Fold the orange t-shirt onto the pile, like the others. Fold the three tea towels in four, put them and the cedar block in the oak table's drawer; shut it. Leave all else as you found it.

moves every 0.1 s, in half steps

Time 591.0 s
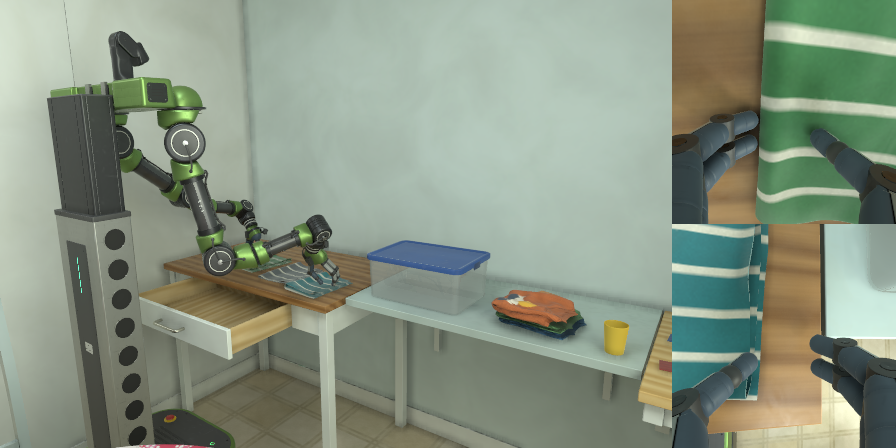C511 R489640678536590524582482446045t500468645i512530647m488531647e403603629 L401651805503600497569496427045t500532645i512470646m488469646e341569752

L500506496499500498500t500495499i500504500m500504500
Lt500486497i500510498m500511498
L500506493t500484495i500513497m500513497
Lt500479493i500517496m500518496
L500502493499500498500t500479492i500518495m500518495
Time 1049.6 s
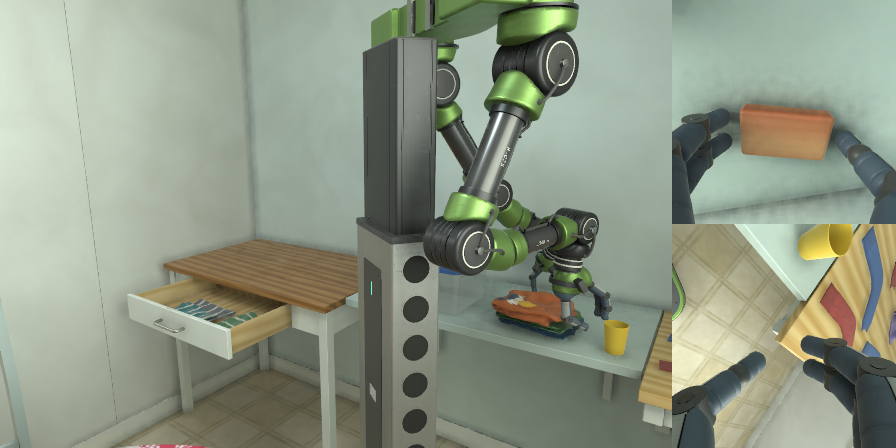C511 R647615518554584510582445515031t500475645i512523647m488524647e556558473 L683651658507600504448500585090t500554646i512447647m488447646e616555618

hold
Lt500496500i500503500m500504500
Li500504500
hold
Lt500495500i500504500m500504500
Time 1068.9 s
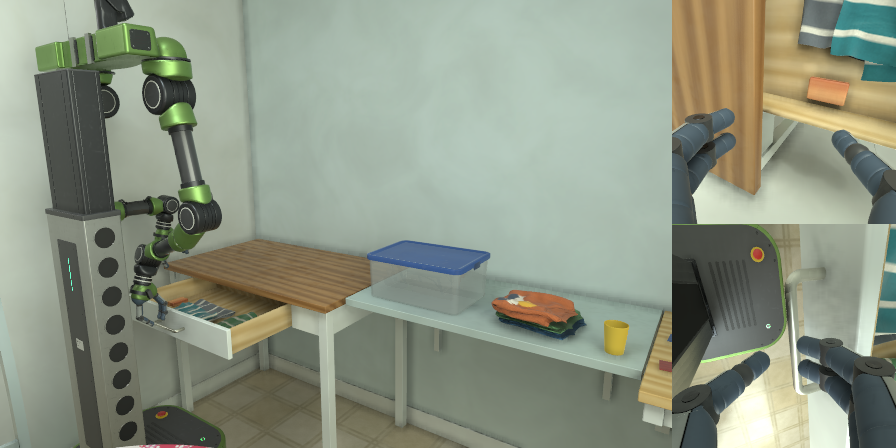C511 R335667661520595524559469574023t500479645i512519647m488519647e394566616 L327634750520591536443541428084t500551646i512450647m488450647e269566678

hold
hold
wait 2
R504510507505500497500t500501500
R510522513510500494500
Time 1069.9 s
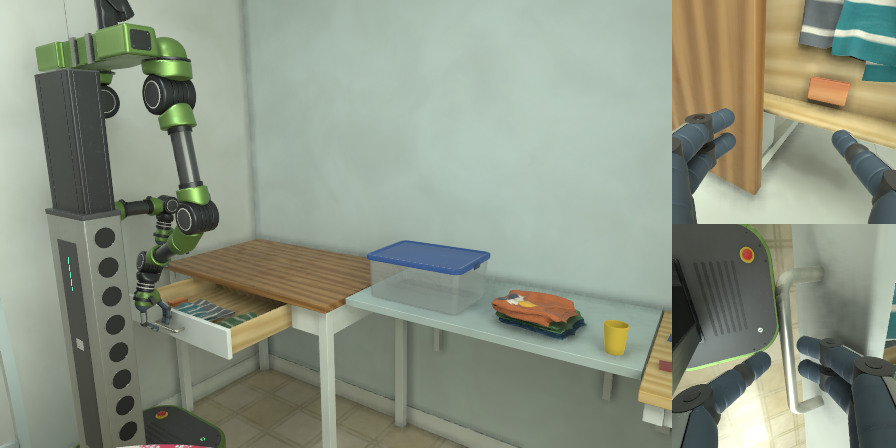C511 R337674664522593528558464573022t500480645i512519647m488519647e392567617 L327634750519591536443541428084t500551646i512450647m488450647e269566678

R507530508
R507526508t500503500i500497500m500497500
R506524506t500508498i500494498m500493498
R506520506t500502500i500497500m500496500
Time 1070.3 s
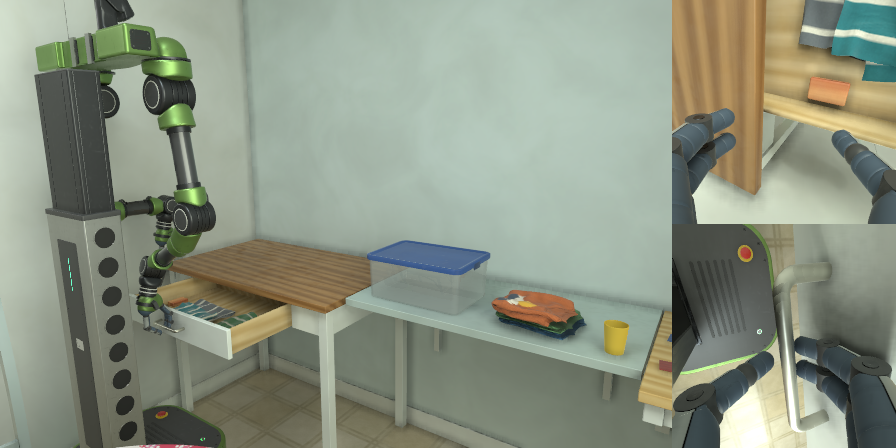C511 R338678665522593528558464573014t500484645i512516646m488515646e389568618 L327634750519591536443541428084t500551646i512450647m488450647e269566678

R503512505t500504500i500496500m500496500
R503506505t500499501i500501501m500500501
Rt500511496i500492497m500491497
Rt500523488i500482492m500481491
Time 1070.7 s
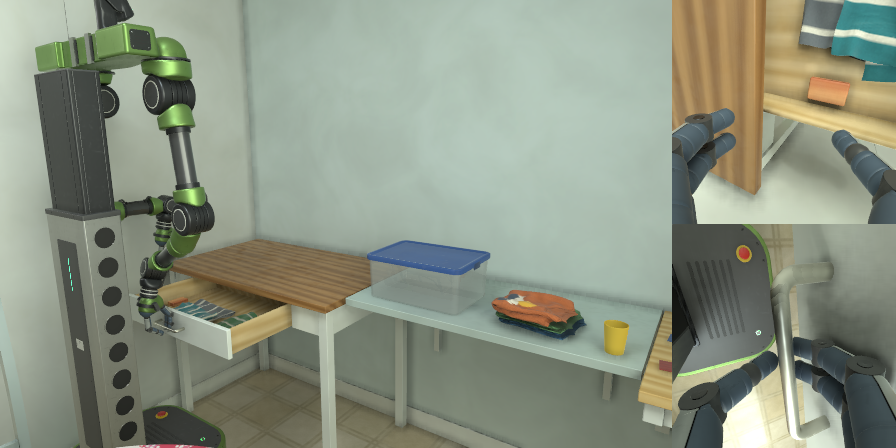C511 R339679666522593529558464573004t500489643i512510645m488510645e388568619 L327634750520591536443541428084t500551646i512450647m488450647e269566678

Rt500529483i500477489m500476488
R500500500499500498500t500518489i500485493m500485492
Rt500520487i500484492m500483491
R500496500i500485492
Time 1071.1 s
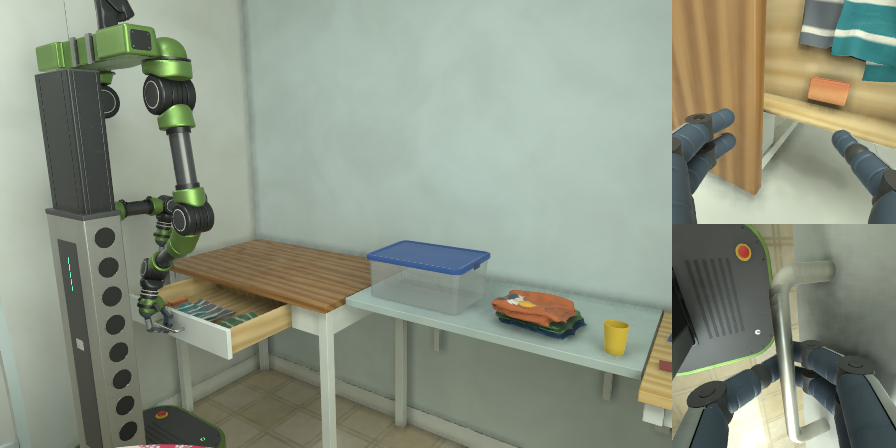C511 R339680666523593528558464573000t500498639i512502642m488502642e388568619 L327634750519591536443541428084t500551646i512450647m488450647e269566678

Rt500521487i500484491m500483491
hold
Rm500483491
Ri500484491
Rt500521486m500483490
Rm500483490
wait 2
R502496503
R504498507502500499500
R509498511503500498500t500522486i500484491
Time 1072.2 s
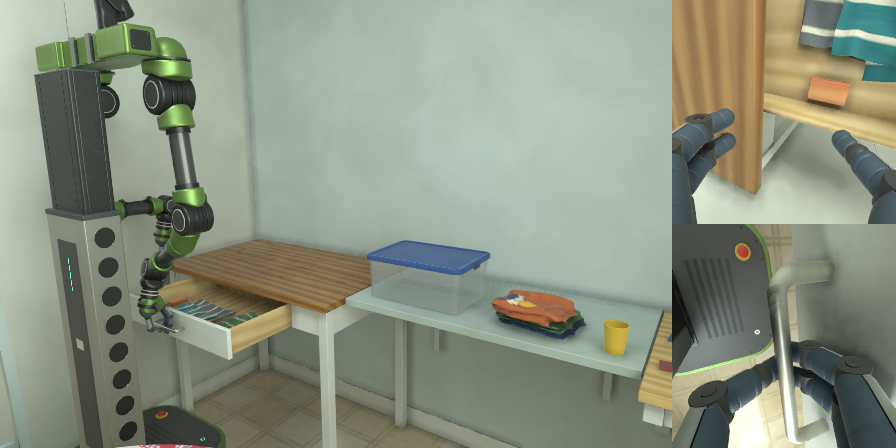C511 R339680667523593528558464573000t500498640i512501642m488500642e387568619 L327634750520591536443541428084t500551646i512450647m488450647e269566678

R513496518505500497500
R519496524505500497500
R523496531507500496500i500485491m500484490
R529496536509500495500t500524484
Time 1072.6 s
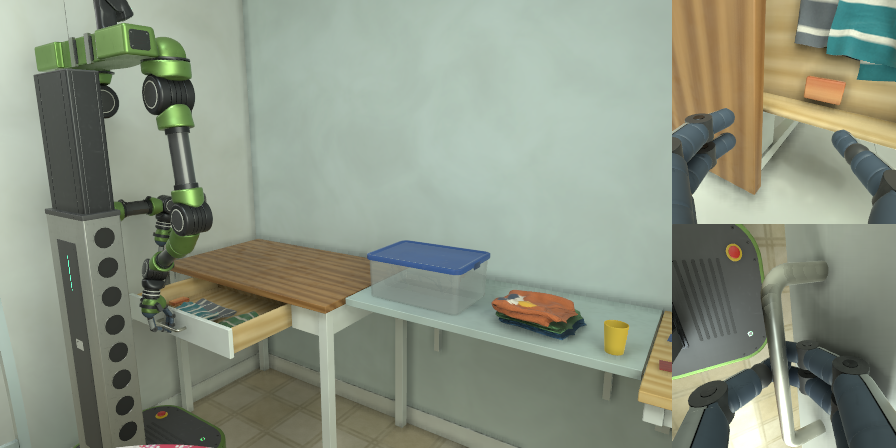C511 R341680669525592531557460572000t500497641i512499642m488500642e387568619 L327634749520591536443541428084t500551646i512450647m488450647e269566678

R533496543509500492500m500484490
R539496549509500492500
R541494553511500491500
R543494556513500490500
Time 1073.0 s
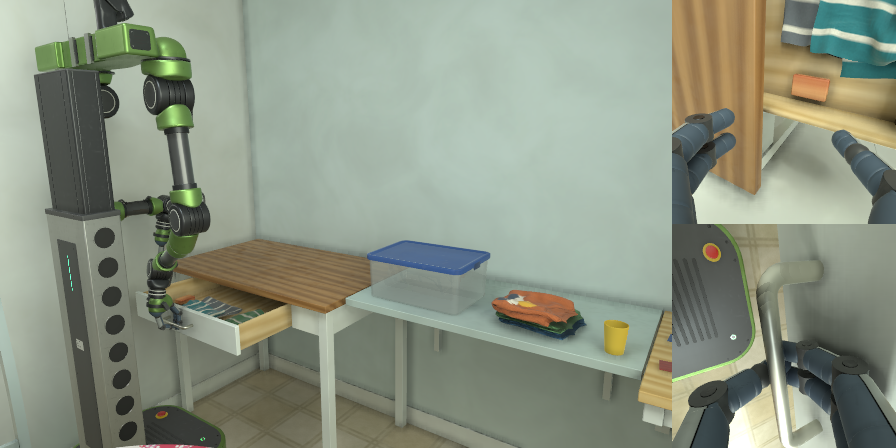C511 R347680676529588536555453569000t500497641i512499642m488499642e385568619 L327634750520591536443541428084t500551646i512450647m488450647e269566678

R543494556513500490500
R544494558514500492500
R542494559514498492500
R543494560513498490500
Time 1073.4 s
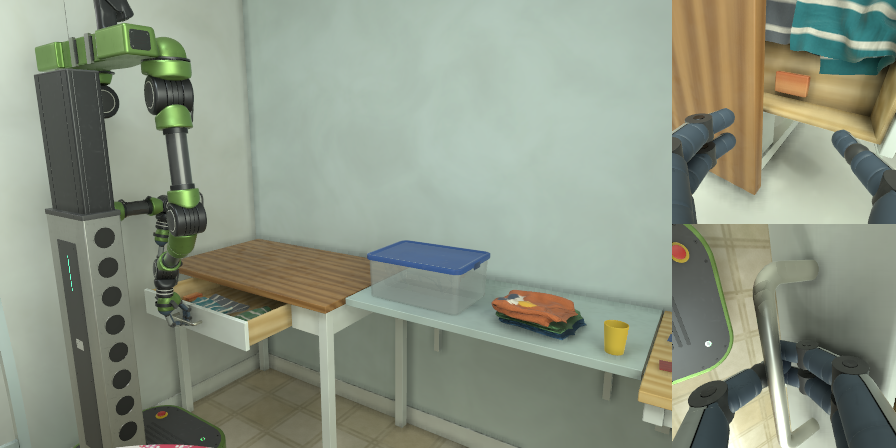C511 R354680684534584543552445565000t500497641i512499642m488499642e383568619 L327634750520591536443541428084t500551646i512450647m488450647e269566678

R543494560513500490500
R545494559513500490500
R543494560513500490500 L500500500
R543494560513500490500
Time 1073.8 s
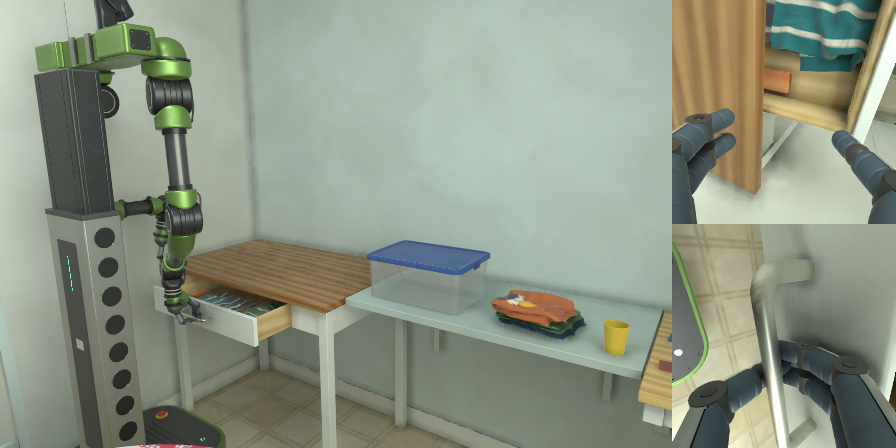C511 R361680693539578549548438561000t500497641i512499642m488499642e380569620 L327634750520591536443541428084t500551646i512450647m488450647e269566678

R543494560514500492500
R543494560514500492500
R543494560513500490500i500486491
R542494559513500490500
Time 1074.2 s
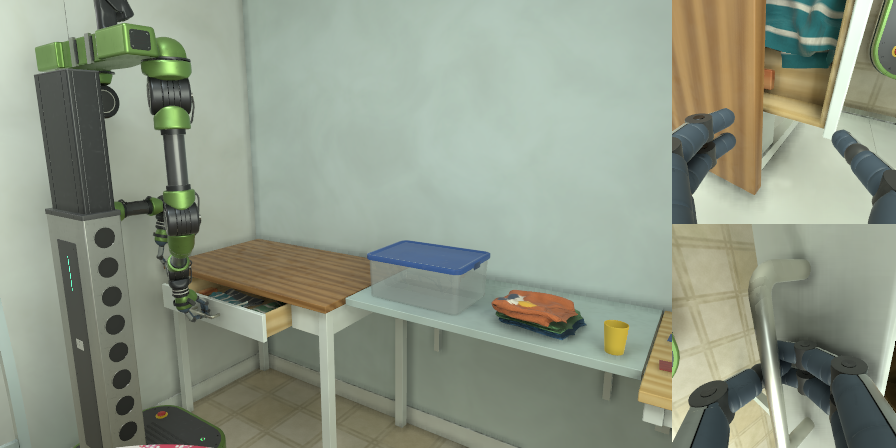C511 R367680701543573553545432557000t500497640i512498642m488498642e378569623 L327634750520591536443541428084t500551646i512450647m488450647e269566678

R539494558511500491500m500485491
R538494556512498493500
R537494555512500493500
R536494553512500493500
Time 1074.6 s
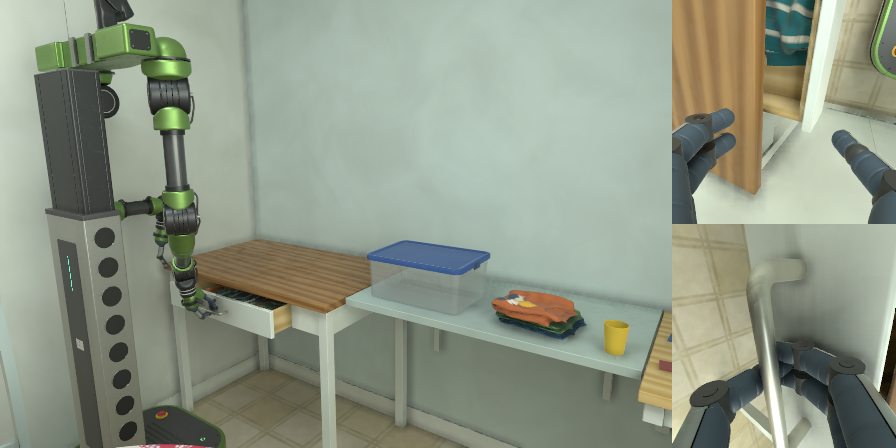C511 R373679709546567558541426553000t500498640i512496641m488496641e375570627 L327634750520591536443541428084t500551646i512450647m488450647e269566678

R534494549509500492500m500487492
R530494547509500495500i500489493
R528494544509500495500
R525494538507500496500
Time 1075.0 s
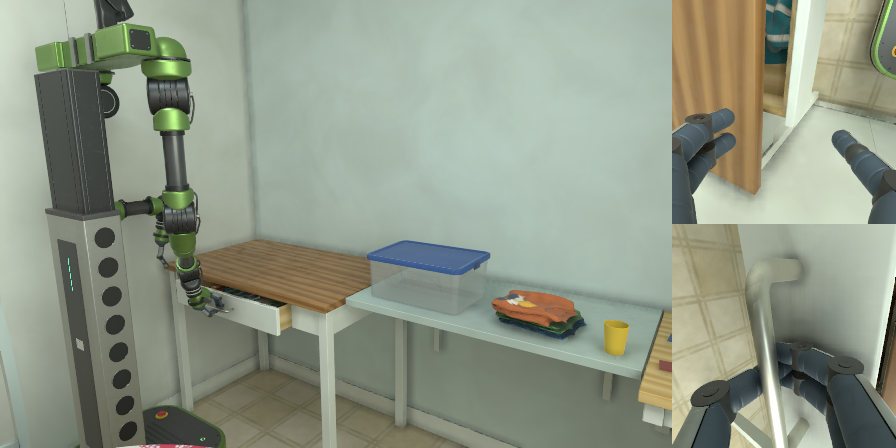C511 R379679716549561562538421548000t500500640i512494640m488494640e374570632 L327634750520591536443541428084t500551646i512450647m488450647e269566678

R521494534507500496500
R517494529505500497500
R514496527
R510496520
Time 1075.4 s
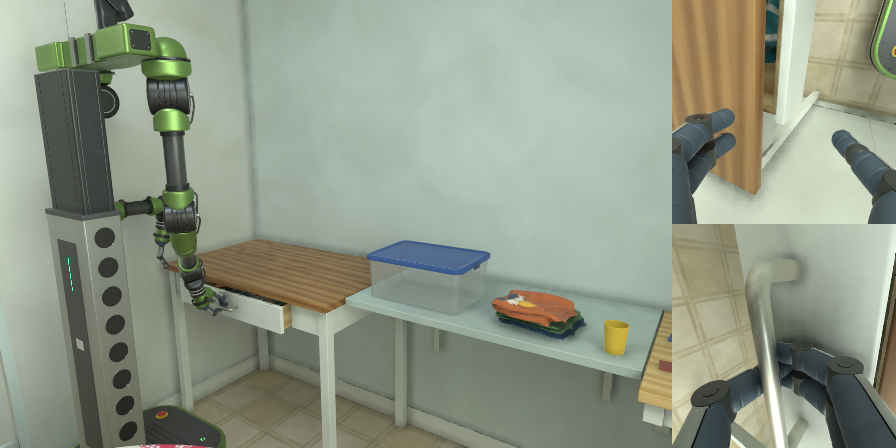C511 R382679719551558564536419546000t500500640i512494640m488494640e373569635 L327634750520591536443541428084t500551646i512450647m488450647e269566678

R506496515502500499500t500520488i500491495m500490494
Rt500517490i500494496m500492495
Rt500514493i500496498m500495497
Rt500510495i500499499m500497498
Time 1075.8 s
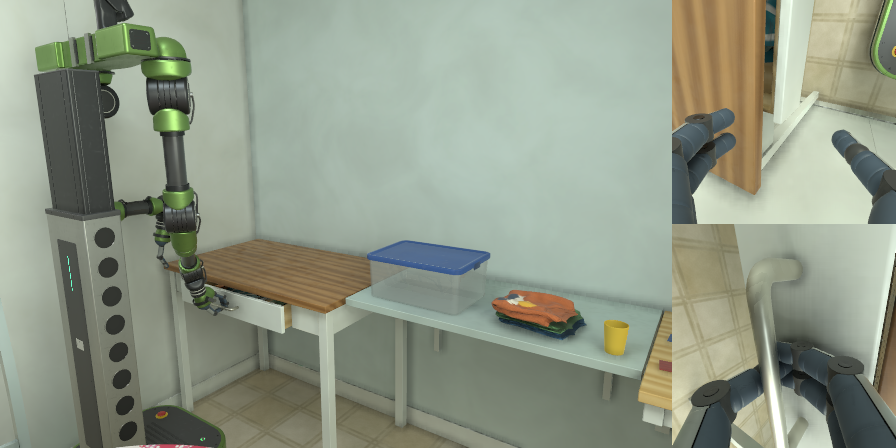C511 R382679720551557564535418545000t500500640i512495641m488495641e373569635 L327634750520591536443541428084t500551646i512450647m488450647e269566678

Rt500507498i500501501m500500501
R505496513t500508497m500499500
R509496518t500509496i500499499m500498499
R512496523503500501500t500510495m500497498
R516496527i500498498m500496497
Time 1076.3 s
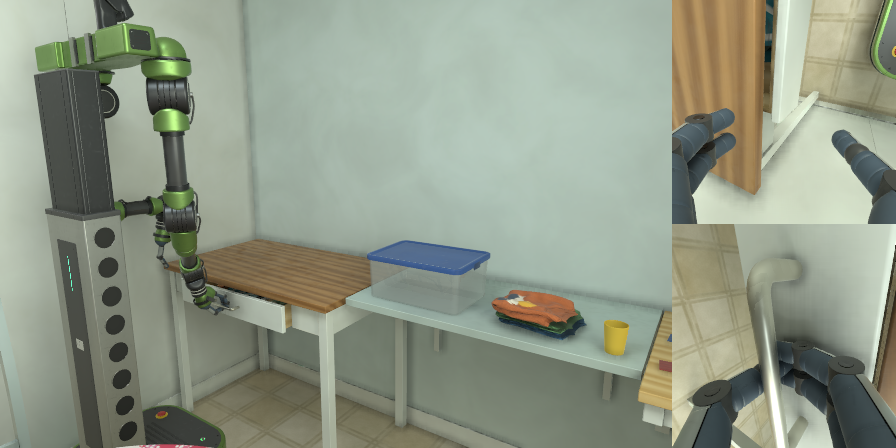C511 R383679721551557564535418545000t500499641i512496641m488496642e373569636 L327634750520591536443541428084t500551646i512450647m488450647e269566678

R517496529503500498500t500511494i500497498
R520496533t500507497i500501500m500499499
R520496533t500503499i500503502m500502501
R518496531t500499501i500506503m500505502
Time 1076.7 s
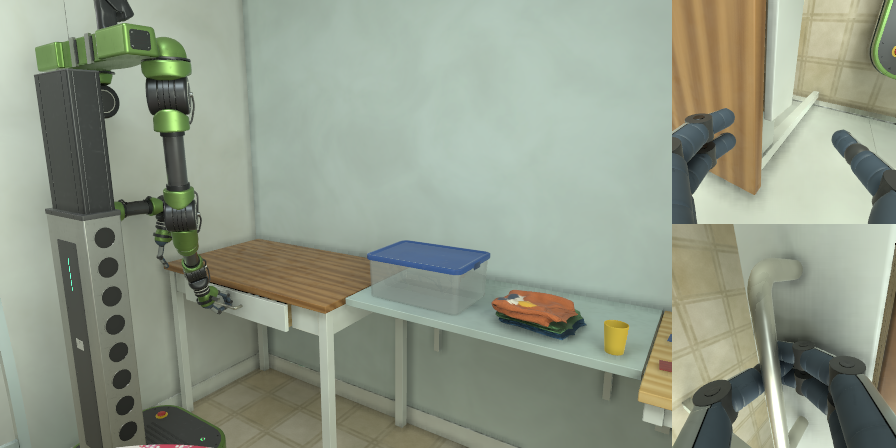C511 R386679724552556564534417544000t500499641i512497642m488497642e373569639 L327634750520591536443541428084t500551646i512450647m488450647e269566678

R517496529t500497502i500508503m500507503
R516496527
R515496526
R514496524
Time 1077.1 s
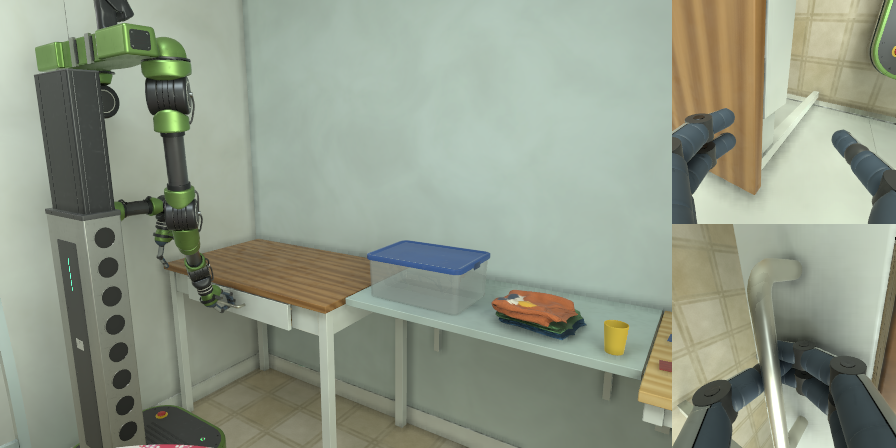C511 R388679727552556565534417544000t500498642i512497642m488497642e373569642 L327634750520591536443541428084t500551646i512450647m488450647e269566678

R511496522
R509496518
R506496515
hold
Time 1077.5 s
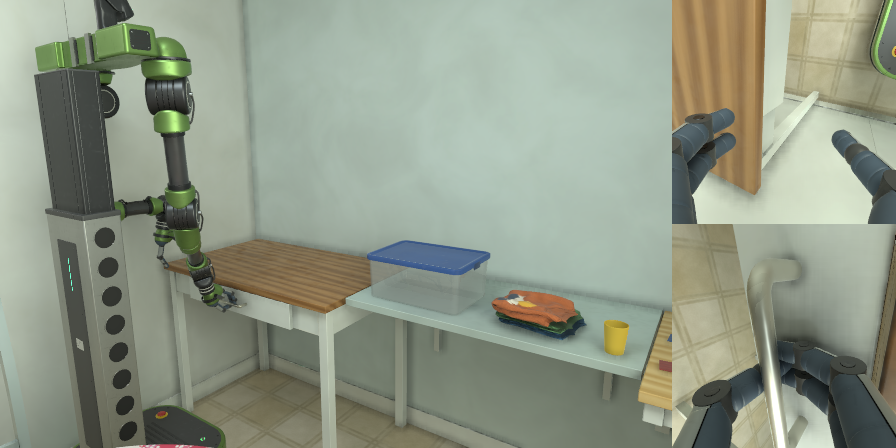C511 R389679728552556565534417544000t500498642i512497642m488497642e373569643 L327634750520591536443541428084t500551646i512450647m488450647e269566678

hold
R506496515
R508496516
hold
R509496518
hold
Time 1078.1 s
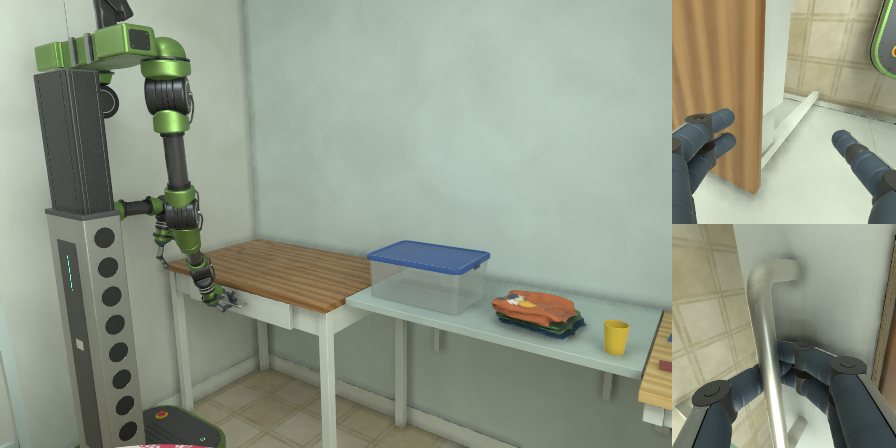C511 R389679728552556565534417544000t500498642i512497642m488497642e373569643 L327634749520591536443541428084t500551646i512450647m488450647e269566678

hold
R504498511
R498496504
R495496499t500496502i500509504m500508503
R490496494t500492503i500512504m500512503
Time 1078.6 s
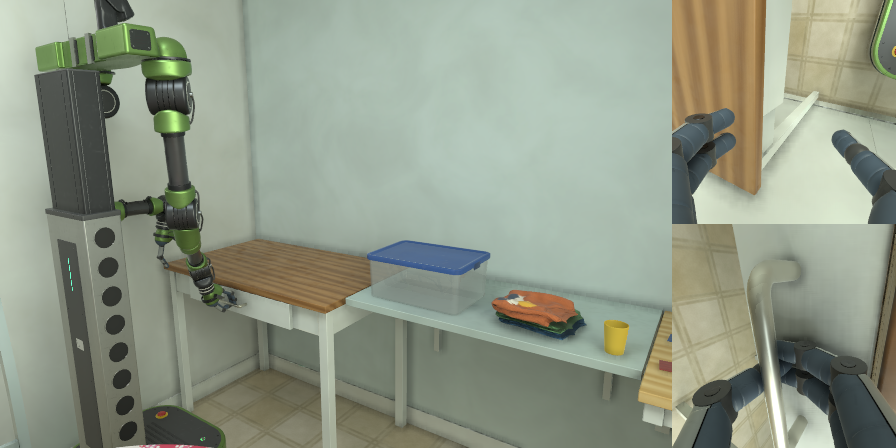C511 R389679728552556565534417544000t500498642i512498642m488499643e373569643 L327634750519591536443541428084t500551646i512450647m488450647e269566678

R489498490t500487504i500516505m500516504
R488498488t500488504i500514504m500513504
R489498486t500480505i500518504m500517504
R490498487t500489503i500510503m500510503
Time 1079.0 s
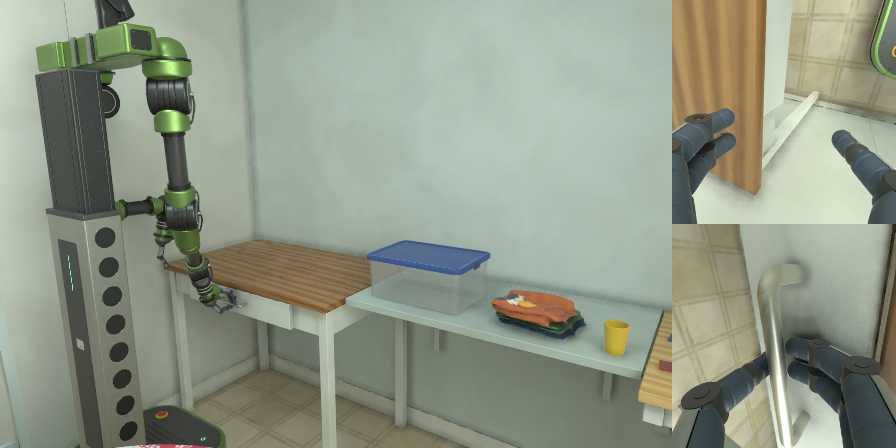C511 R387678727552556565535417544011t500484646i512512646m488512646e373569641 L327634750520591536443541428084t500551646i512450647m488450647e269566678

R491500489t500491500i500514501m500514501
R494500490t500498500i500510501m500508501
R492496486t500497500i500506500m500505500
R488490484t500498500
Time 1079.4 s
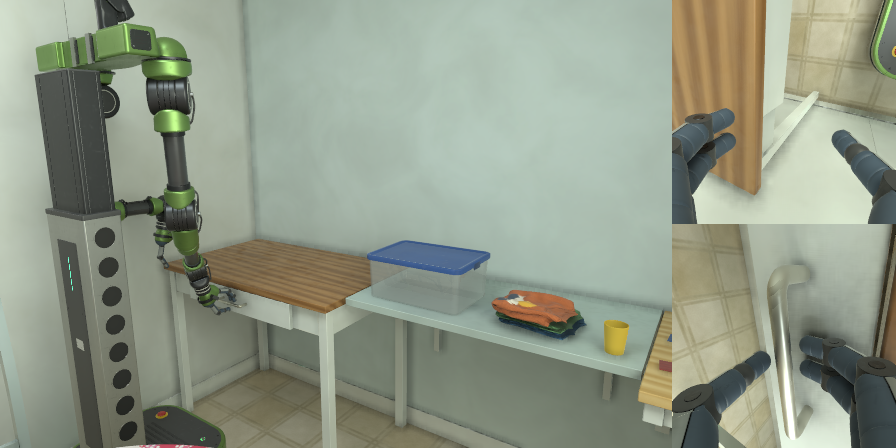C511 R386678725552556565535417544024t500480646i512522647m488521647e373569639 L327634750519591536443541428084t500551646i512450647m488450647e269566678

R485484479i500499500
R482482478t500498500i500500499m500501500
R481478472i500500499
R477476469t500497500i500503500m500503500
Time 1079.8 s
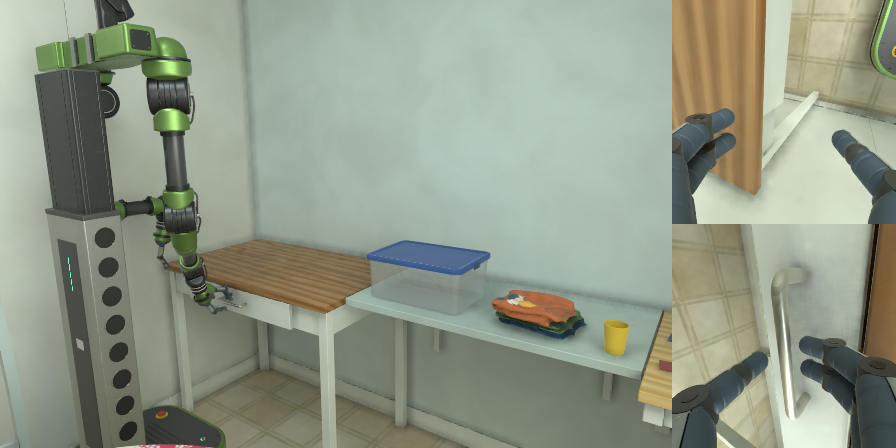C511 R383675722552556565535417544027t500477646i512522646m488522647e374570634 L327634750520591536443541428084t500551646i512450647m488450647e269566678

R474470464
R471468464
R478474471
hold
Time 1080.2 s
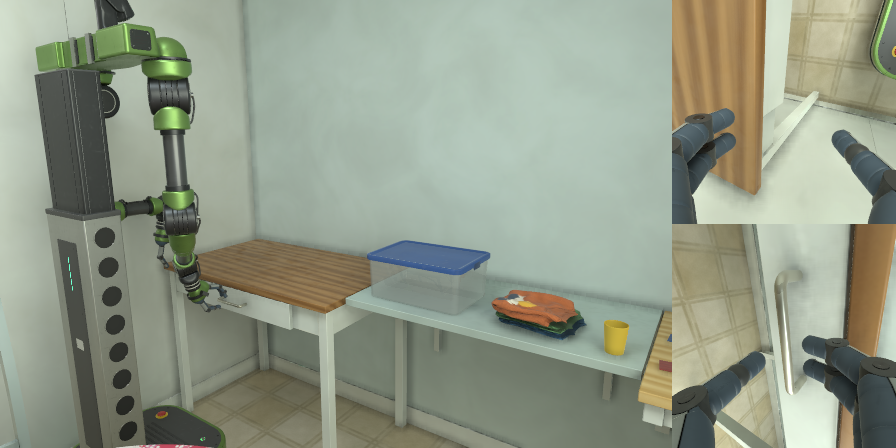C511 R378671716552556565535417544032t500475646i512524647m488524647e376569626 L327634750520591536443541428084t500551646i512450647m488450647e269566678

hold
hold
hold
R494488482498500504500t500496500i500504500m500504500
R489476467494500506500
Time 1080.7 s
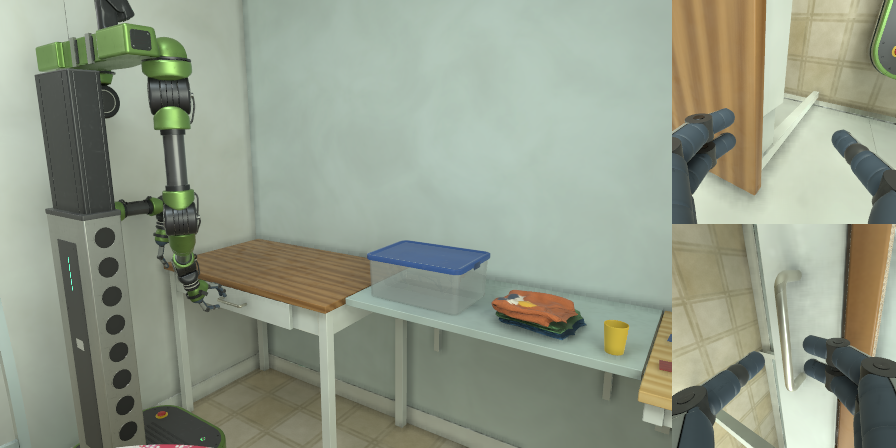C511 R378670715551557564535418544035t500473646i512526647m488526647e377569624 L327634750520591536443541428084t500551646i512450647m488450647e269566678

R486466453492500507500t500494500i500506500m500506500
R486462450492498507500t500497500i500503500m500503500
R488462449492498507500t500494500i500506500m500506500
R489464451491500508500t500497500i500503500m500503500
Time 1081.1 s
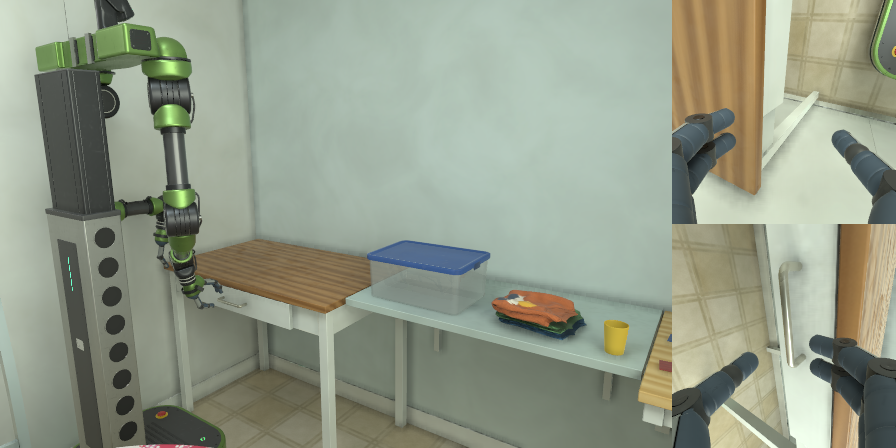C511 R376664707548562562538421548046t500468646i512531647m488531647e380568615 L327634750520591536443541428084t500551646i512450647m488450647e269566678

R493466453490500506500t500493500i500507500m500507500
R494466455490500506500t500497500i500503500m500503500
R498468454491502508500t500493500i500507500m500507500
R498468454491504508500t500497500i500503500m500503500
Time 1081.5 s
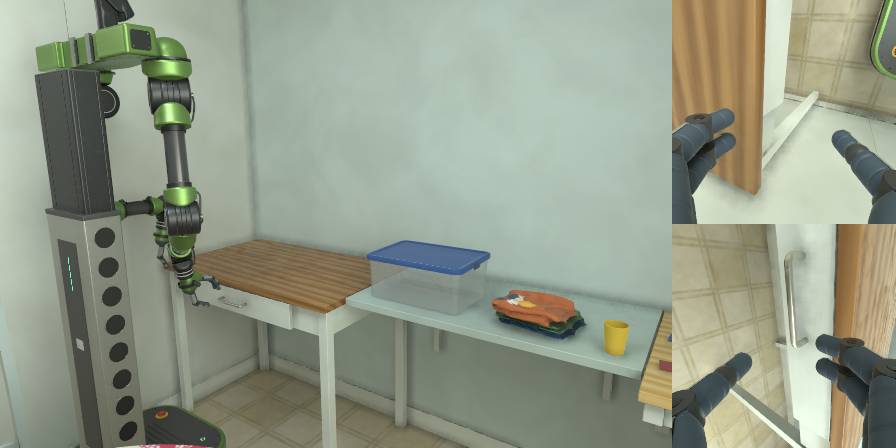C511 R375659699546567558542426553057t500462646i512537647m488536647e384566607 L327634750520591536443541428084t500551646i512450647m488450647e269566678

R502470457491504508500t500493500i500507500m500507500
R504470456491504508500t500497500i500504500m500504500
R507472456491504508500t500493500i500507500m500507500
R508472458491504508500t500497500i500504500m500504500
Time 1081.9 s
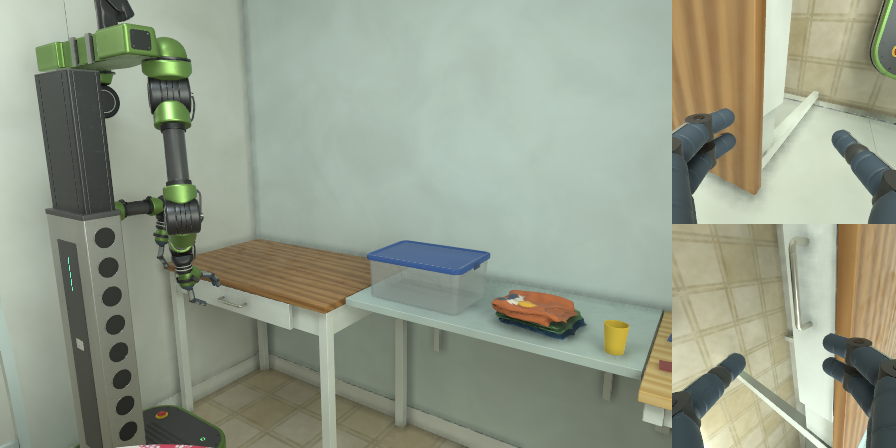C511 R375654692544573553547431556069t500456646i512542647m488542647e386564600 L327634750519591536443541428084t500551646i512450647m488450647e269566678

R509474457491504508500t500493500i500507500m500507500
R511476461492504507500
R509484472
R507490484497502502500
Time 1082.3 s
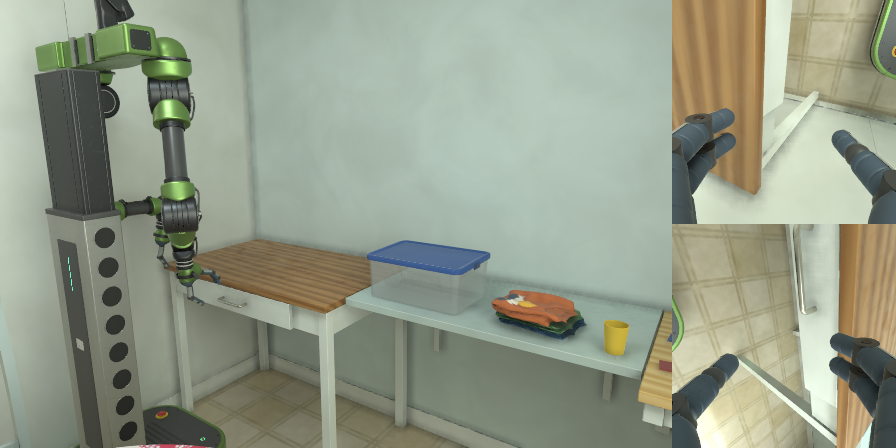C511 R377650686542576549550435557080t500451646i512548647m488548647e386561594 L327634750519591536443541428084t500551646i512450647m488450647e269566678

R501496495
hold
hold
hold
